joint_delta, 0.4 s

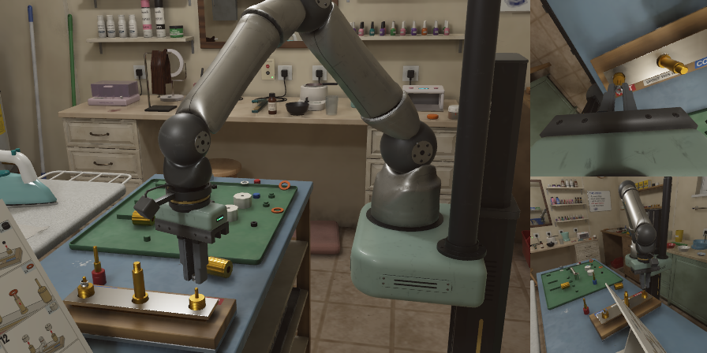R joints -31 34 29 97 -20 55 -5, 364 427 107, 0 0 -100, 96 -29 0, 13. Torso joints 526. Base. Camera 48 1176 538, 24 -92 -32, -97 -24 -3

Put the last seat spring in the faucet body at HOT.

R494519491509489473507497 B500500500
